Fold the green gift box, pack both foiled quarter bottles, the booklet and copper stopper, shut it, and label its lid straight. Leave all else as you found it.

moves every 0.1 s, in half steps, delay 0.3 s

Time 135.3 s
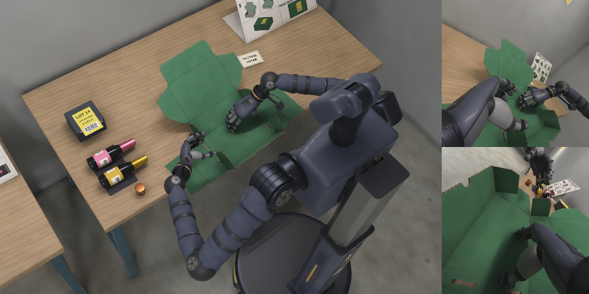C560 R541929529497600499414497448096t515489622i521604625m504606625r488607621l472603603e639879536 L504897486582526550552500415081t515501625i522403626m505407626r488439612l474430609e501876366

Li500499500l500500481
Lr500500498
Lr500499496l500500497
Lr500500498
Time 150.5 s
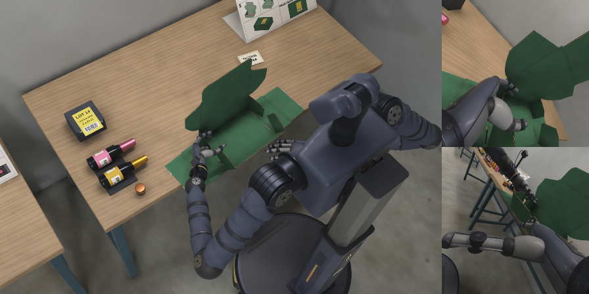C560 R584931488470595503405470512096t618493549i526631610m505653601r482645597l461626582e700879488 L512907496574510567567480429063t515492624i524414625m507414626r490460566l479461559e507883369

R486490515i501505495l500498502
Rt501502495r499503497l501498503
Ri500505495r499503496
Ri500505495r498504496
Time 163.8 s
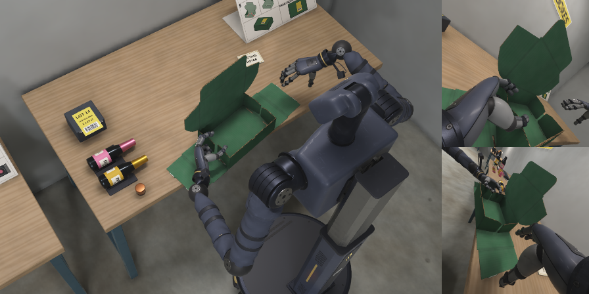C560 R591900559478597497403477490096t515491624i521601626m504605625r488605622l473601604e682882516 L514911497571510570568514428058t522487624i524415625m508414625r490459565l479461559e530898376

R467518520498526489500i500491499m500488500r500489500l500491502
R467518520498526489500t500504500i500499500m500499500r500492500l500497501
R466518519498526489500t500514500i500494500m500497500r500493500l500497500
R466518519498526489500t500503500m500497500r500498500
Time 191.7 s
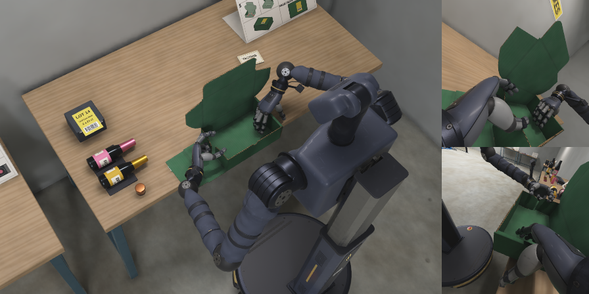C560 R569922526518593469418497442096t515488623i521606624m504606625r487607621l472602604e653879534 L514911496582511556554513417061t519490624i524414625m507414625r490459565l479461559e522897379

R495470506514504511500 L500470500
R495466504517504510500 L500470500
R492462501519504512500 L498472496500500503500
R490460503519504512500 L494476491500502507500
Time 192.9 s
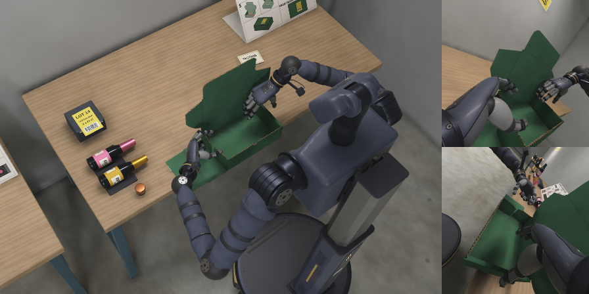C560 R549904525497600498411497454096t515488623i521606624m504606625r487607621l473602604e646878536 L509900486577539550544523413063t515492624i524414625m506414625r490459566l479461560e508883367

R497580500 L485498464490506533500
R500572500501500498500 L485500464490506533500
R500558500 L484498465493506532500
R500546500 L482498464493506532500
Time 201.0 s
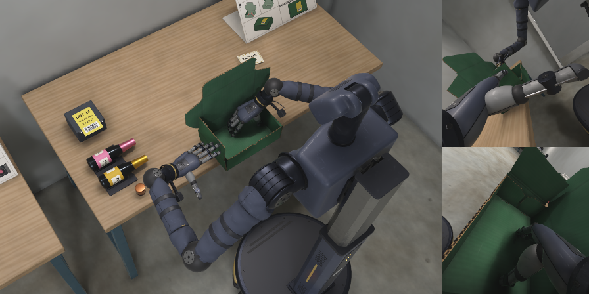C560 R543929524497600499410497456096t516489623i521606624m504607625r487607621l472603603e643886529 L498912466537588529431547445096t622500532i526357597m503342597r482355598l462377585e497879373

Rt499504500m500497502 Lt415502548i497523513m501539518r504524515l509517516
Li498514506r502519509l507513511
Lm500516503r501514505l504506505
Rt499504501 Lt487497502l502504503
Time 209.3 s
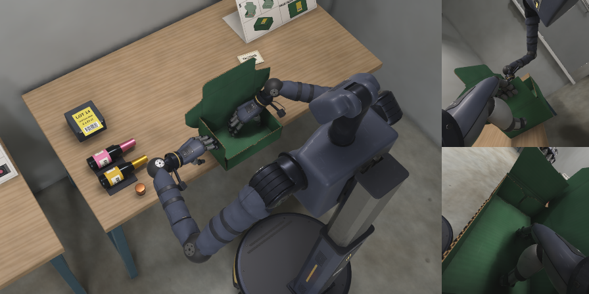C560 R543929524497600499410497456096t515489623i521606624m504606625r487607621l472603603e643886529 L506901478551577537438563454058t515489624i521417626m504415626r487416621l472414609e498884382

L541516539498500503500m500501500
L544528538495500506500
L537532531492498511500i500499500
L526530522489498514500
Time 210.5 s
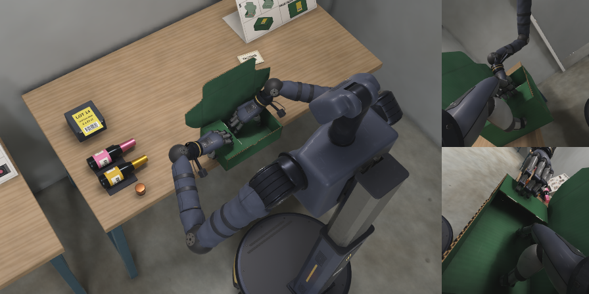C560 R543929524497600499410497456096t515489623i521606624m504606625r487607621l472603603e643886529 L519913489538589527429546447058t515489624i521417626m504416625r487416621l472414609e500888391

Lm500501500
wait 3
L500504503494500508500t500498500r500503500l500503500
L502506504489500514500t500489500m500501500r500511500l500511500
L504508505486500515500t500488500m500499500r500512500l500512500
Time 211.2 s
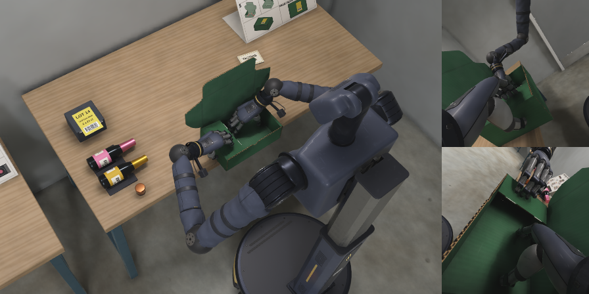C560 R543929524497600499410497456096t515489623i521606624m504606625r487607621l472603603e643886529 L519914489537589527428546447058t515489624i521417626m504416625r487416621l472414609e499888391

L502510504485500514500t500489500m500499500r500512500l500512500
L500512503486500509500t501500500i500501500m500501500r500499500l500496500
L500516503486500505500t501496499i500504500m500503500
L498520503486500499500
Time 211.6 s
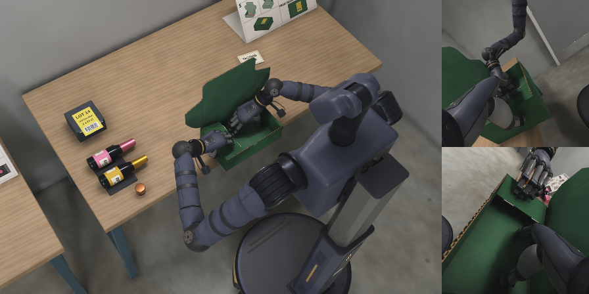C560 R543929524497600499410497456096t515489623i521606624m504606625r487607621l472603603e643886529 L520915489528594519424534444051t514482625i521417626m504416625r487424622l472425609e497886393

L496518502485502494500
L494516501483500492500t500495500i500504500m500503500l500502500
L494516501483500492500m500503500r500502500l500503500
L494516501482502494500t500496500i500504500m500504500l500503500
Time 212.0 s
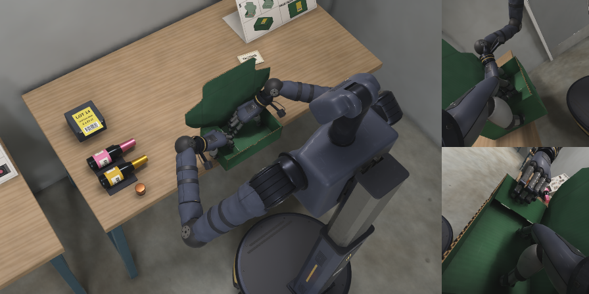C560 R543929524497600499410497456096t515489623i521606624m504606625r487607621l472603603e643886529 L519917489526596510423527441046t515480624i521419626m504418625r487421622l472420609e495885397

L493514500481502496500t500496499i500504499m500504499r500503500l500503500
L492512501476502499500t500496499l500503500
L490508503473504502500t500496499i500503500m500503500r500501500l500503500
L493506502478504503500t500496499r500501500l500501500
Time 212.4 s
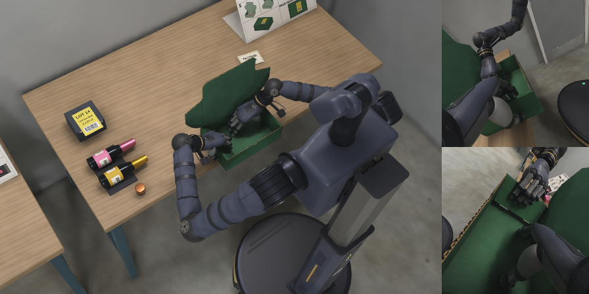C560 R543929524497600499410497456096t515489623i521606624m504607625r487607621l472603603e643886529 L518920489530595497424523439039t515476624i521423626m504421625r487421622l472423609e494885401

L497506500485504504500t500496499i500503500m500502500r500501500
Rt500503501 L497506500489504504500t500495499i500504499m500503500l500501500
L497506500492502504500t501494499i500505499m500504500r500502500
L498504499t501494499
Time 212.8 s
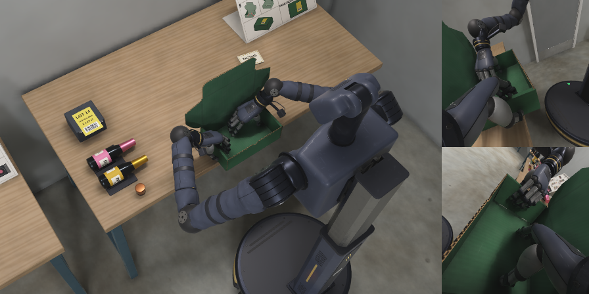C560 R543929524497600499410497456096t515490623i521606624m504607625r487607621l472603603e643886529 L517921488529594481422511438031t515471623i521426625m504424625r487422622l473425609e492884408

Li500504499m500503499r500502500
R499500502500500500500t500503500 L499500502t500495499i500505499m500504499l500501500
Lr500502500
Li500504500m500503500
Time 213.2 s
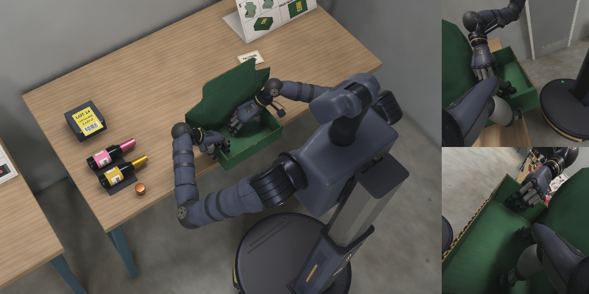C560 R543929524497600499410497456096t515489623i521606624m504606625r487607621l472603603e643886529 L517922488526593476421507439024t516467622i521429625m504427625r487424622l473426609e492883410

Rm500501500 L500500500t500495499r500502500
Li500504500
Lt500494499m500503500r500502500
Rm500502499 Li500505499
Lt500493498m500504499
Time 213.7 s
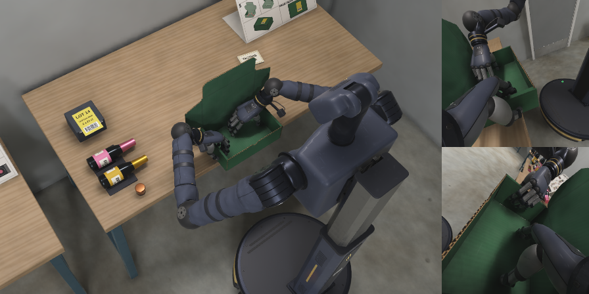C560 R543928524497600499410497456096t515492623i521606624m504604626r487607621l472603603e643886529 L517922488526593476421507439022t516466622i521431625m504428625r487427622l473427609e492883410

R500504500m500502499 Lr500502500
R503510500500500497500 L500504500495504504500
R507518500501500496500 L500506497488506506500
R507520500t501501500 L500508497485506506500
L498510496485506506500
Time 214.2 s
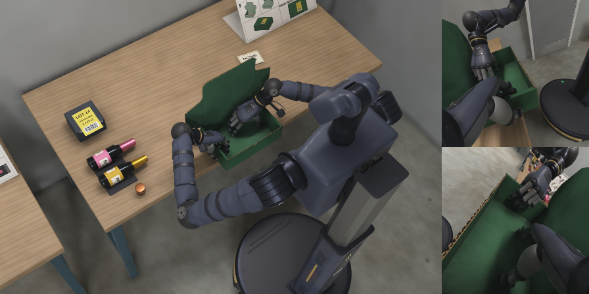C560 R543929524498600500410498456096t515491623i521606624m504606625r487607621l472603603e642886529 L517922488525593475420505440021t516466623i521431625m504429625r487428622l473427609e492883411

Rm500499501 L499512494488506509500
L498514493493504510500
Rm500498502 L498516493493504510500
L498518493494504511500
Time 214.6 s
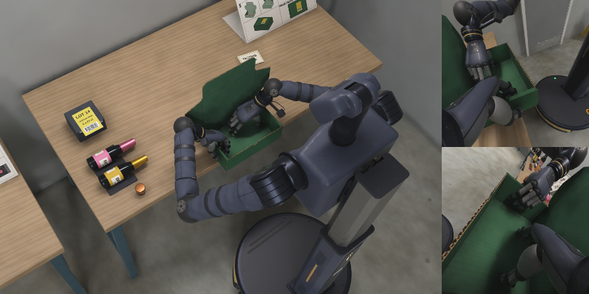C560 R543929524498600500410499456096t515492622i521606624m504608624r487607621l472603603e642886529 L517922488519592466418496443021t515466623i521431625m504429624r487428622l473427609e491882415

Rt502499501 L498520493494504511500
R506520499498500496500m500497502 L498520493494504511500
L496520492494502508500
Rt503499500
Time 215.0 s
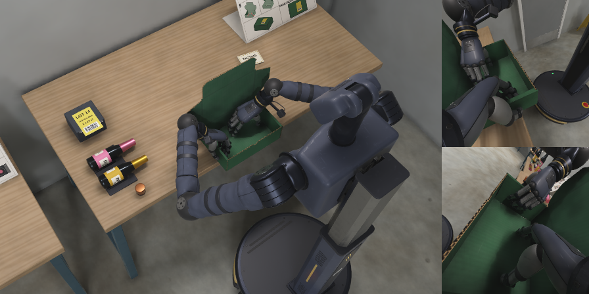C560 R543929524498600500410498456096t515492623i521606624m504608625r487607621l472603603e642886529 L517922488512593464417490445022t516467623i521431625m504428624r487428622l473427609e491881417

hold
Rm501497501
hold
Rt504499500
hold
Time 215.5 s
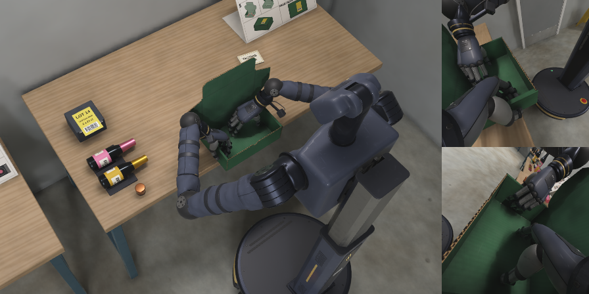C560 R543929524498600500410498456096t515493623i521606624m504607626r487607621l472603603e642886529 L517922488510593464417488446023t516467623i521431625m504428624r487428622l473427609e491881417

Lt501489497i499507499m500505500r500502499l500501500
Rm501496500 Lt502479492i499512497m500508498r500504499
Rt504499500 L493516492t503470487i499517495m500511497r500505499l500502500
hold
Ll500502500
Ll500502500
Rt505500500
Rm501496502 Ll500502500
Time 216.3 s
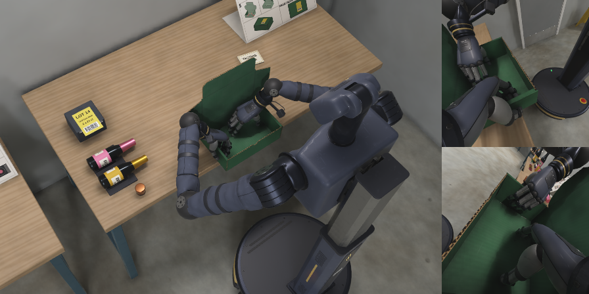C560 R543929524498600500410498456096t515492623i521606624m504607625r487607621l472603603e642886529 L517922488510593463416488446020t516465623i521432624m504429624r487429621l473429609e491881417

hold
hold
L495514494497498500500l500502500
Rm501495502 L495514494497498498500
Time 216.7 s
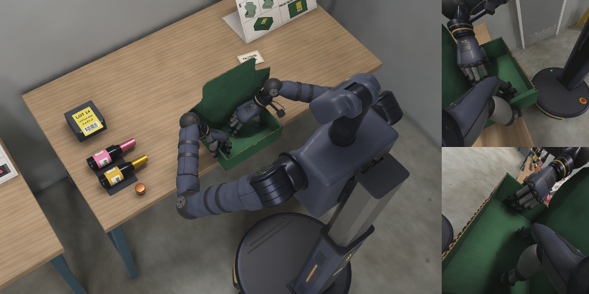C560 R543929524498600500410498456096t515492623i521606624m504607625r487607621l472603603e642886529 L517922488510593463416488447020t516465623i521432624m504429624r487429621l473431609e491881417

L496512495498498496500
Rt504500500 L496512495498498496500
Rt504500500 L496510495498498496500
Rm500495501 Li499516496r501505499l500502500
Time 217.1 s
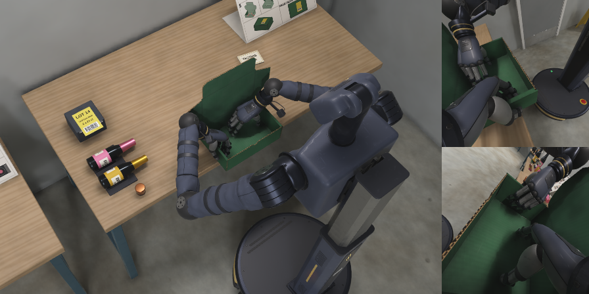C560 R543929524498600500410498456096t516492623i521606624m504607625r487607621l472603603e642886529 L517922488512592463416489446019t516465622i521432624m504429624r487429621l473432609e491881417

L498508496500498497500
L500506497500496497500i500517495m501510498
R507520500 L500506497498496496500
Lt504474488i500517495l500502500
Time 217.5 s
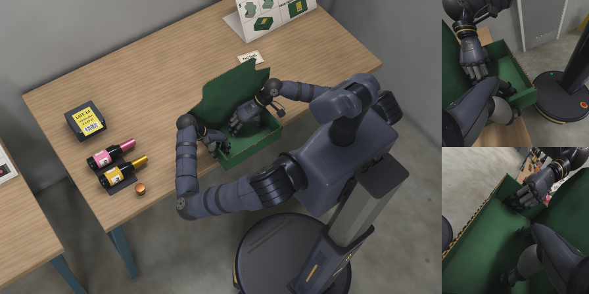C560 R543929524497600500410498456096t516491623i521606624m504607625r487607621l472603603e642886529 L516922487515592464417492445016t515463622i521433624m504431624r487431621l473433609e491881416

hold
Lt504475488i499516495m500508498r500503500l500502500
hold
Rt503501500 Lt504475488i499515495m500506498l500502500
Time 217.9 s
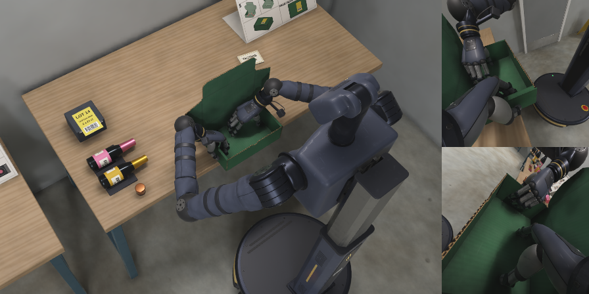C560 R543929524498600500410498456096t516491623i521606624m504606625r487607621l472603603e642886529 L516922487518592464418494443008t516460621i522437624m505435624r488434620l473435609e491882415

Li499515494m500506498r500502500
Lr500502500l500502500
Li498516494r500502500
Lr500502500l500502500
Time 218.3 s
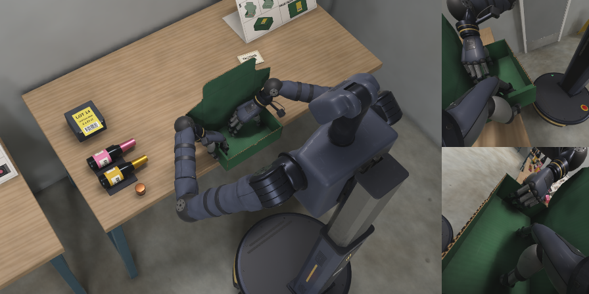C560 R543929524498600500410498456096t516491622i521606624m504606625r487607621l472603603e642886529 L516922487518592464418493443004t516458621i522439624m505438624r488436621l473437609e491882415

Rm499496502
hold
Lr500503499
Rt503501500
hold
hold
hold
Rm500496502
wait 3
Rm499497501
hold
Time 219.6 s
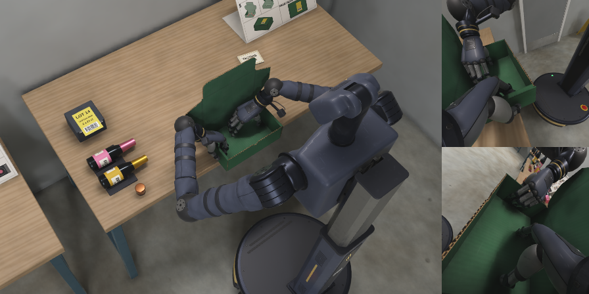C560 R543929524497600499410497456096t516491622i521606624m504606626r487607621l472603603e643886529 L516922487518592464418494444004t516458621i520439624m504438624r488438621l473439609e491882415

hold
hold
hold
hold
hold
hold
Lt503477489
Rm499497501
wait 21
Lm500505498r500503499
hold
hold
hold
hold
hold
hold
hold
hold
hold
hold
L503506502501498496500t502483493i500512496m500503499
L506508502t501494498i500504499m500501500r500501500
L506510502t500501500i500499500m500499500r500499500l500499500
L506512502499502504500t500502500i500497500m500498500r500497500l500497500
Rm500497501 L506510502498502506500t500502499i500496500m500496500r500496500l500496500
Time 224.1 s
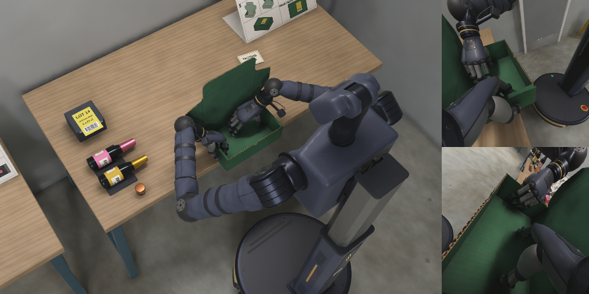C560 R543929524497600500410497456096t516491622i521606624m504606625r487607621l472603603e643886529 L516922487519591464418495443005t515459622i520440624m504439624r488439621l473439609e491882415

L503506502498502506500m500497500r500498500
L500506503498504509500i500501500m500501500
L502504504498504509500t500498500m500502500
L503504502498502506500
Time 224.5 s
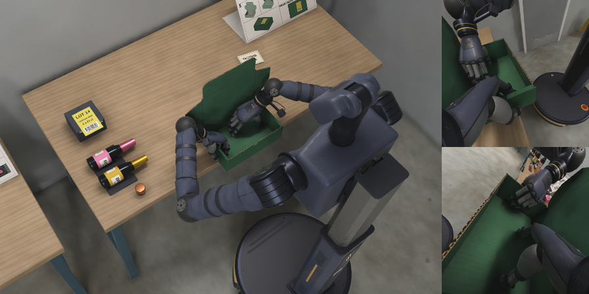C560 R543929524497600499410497456096t516491622i521606624m504607625r487607621l472603603e643886529 L517924487516592463418492444012t515463622i520437624m504436624r487436621l473436609e491882416

L502504501498502506500i500501500
Lt500497499
Rm499496501
Lt500497499
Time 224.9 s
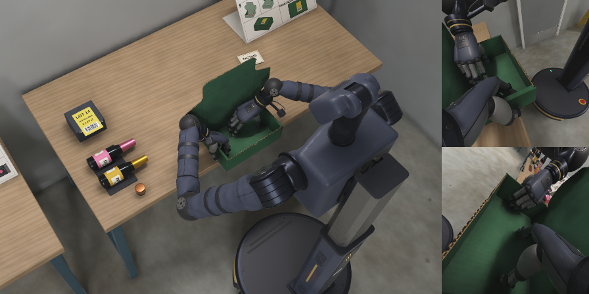C560 R543929524498600500410498456096t516491622i521606624m504607625r487607621l472603603e642886529 L517925487510592462417487446011t515464622i520438624m504437624r487436621l473435609e491882417

Lt500496499
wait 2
Rm500496502
Lt500502501i501497501m500499501r500499501l500502500
L500500503t500506502i501501501m500502501r500503501l500505500
L500496503t500507502m500503501
Li500504500m500504500r500505500l500505500
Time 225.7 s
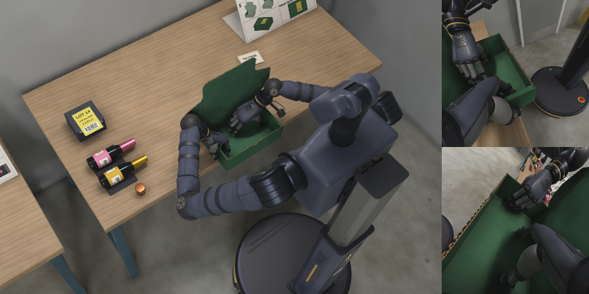C560 R543929524498600500410498456096t516491622i521606624m504606625r487607621l472603603e642886529 L517925487509592462417486446011t515463622i520438624m504437624r487436621l473435609e491882417

Li500504500m500505500r500505500l500505500
Rm499496502 Li500504500m500505500r500505500l500505500
Li500504500m500500501r500505500l500505500
Li500505500m500499500r500505500
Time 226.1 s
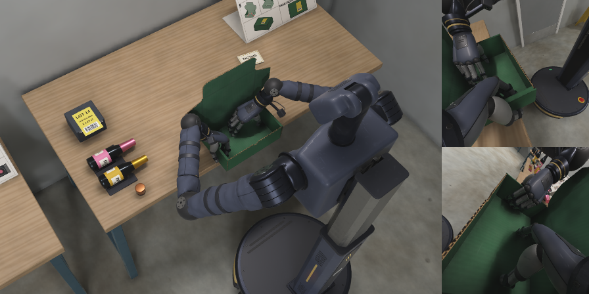C560 R543929524497600500410498456096t516491622i521606624m504607625r487607621l472603603e643886529 L517924487509592462417486446014t515470624i521440625m504441625r487440622l473442609e491882417

Lt500494499i500502499m500502499r500501500l500501500
L496500499501500498500t502483495i499507497m500506498r501503499
L496500499500498497500t503471489i499513494m500509496r501505498
L494498501501498496500t504469485i499518492m501510495r501506497l500501499
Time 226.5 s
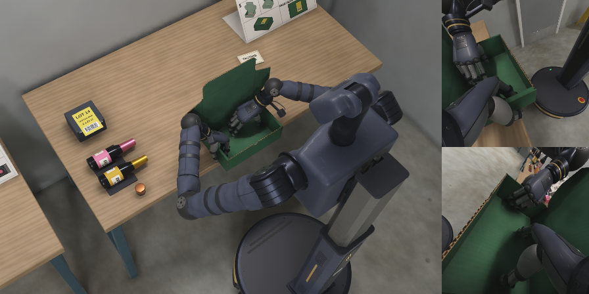C560 R543929524497600499410497456096t516491622i521606624m504607626r487607621l472603603e643886529 L518924487509592462417486446012t515469624i521444626m504442626r487444622l473446610e491882417

L496498502501498496500t504471486l500502499
L496498502501498496500t504470486i499519492m501512495l501503499
Rm499495501 L497496500501498496500
L497494500501496496500t503470485
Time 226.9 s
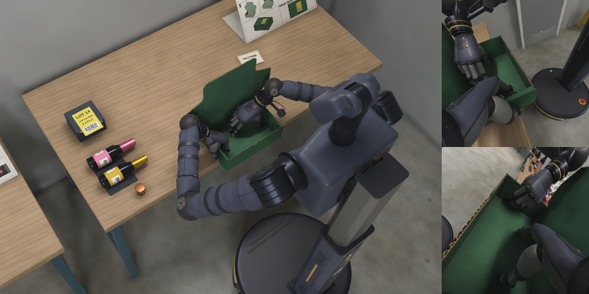C560 R543929524497600499410497456096t516491622i521606624m504607626r487607621l472603603e643886529 L517924487512592463417488446004t516463623i521444625m505444625r488444622l472446609e491882416

L497494498501498496500r500505498
L497494498501498496500
L498494499501498496500
L497494500
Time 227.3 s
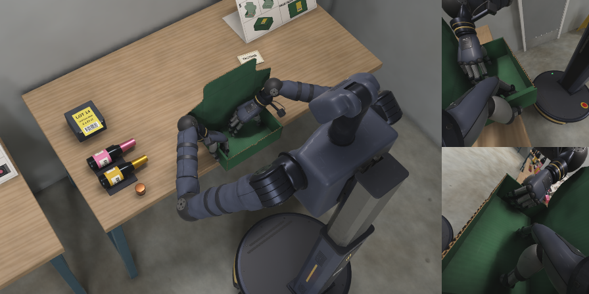C560 R543929524497600499410497456096t516491622i521606624m504607625r487607621l472603603e642886529 L517924487515592464417492444004t516464623i527446625m505445625r488445621l473446609e491882416

Li492518491m500510495l501502499
L497494500498500499500
Lt504469484i492519490
hold
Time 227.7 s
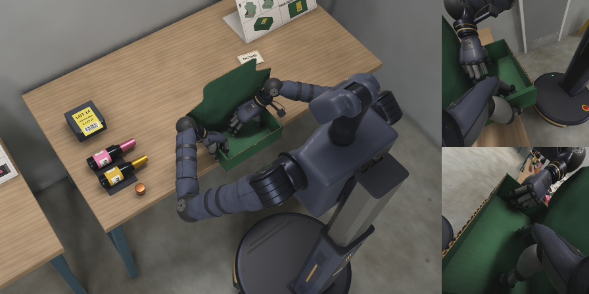C560 R543929524497600499410497456096t517491622i521606624m504607625r487607621l472603603e642886529 L517924487517592464418494444004t516464623i527446625m504445625r487445621l473446609e491882415

hold
hold
Rm499494502
Rt502500501
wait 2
Rt501500500 Lt505469485i495520490m501511494r501505498l502502499
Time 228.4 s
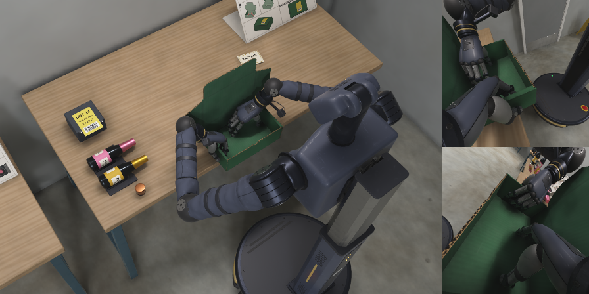C560 R543929524497600499410497456096t517491622i521606624m504607625r487607621l472603603e642886529 L517924487518592464417494444004t515464623i524445625m504445626r487445621l473446609e491882415

hold
hold
hold
Li498519491l501501499
hold
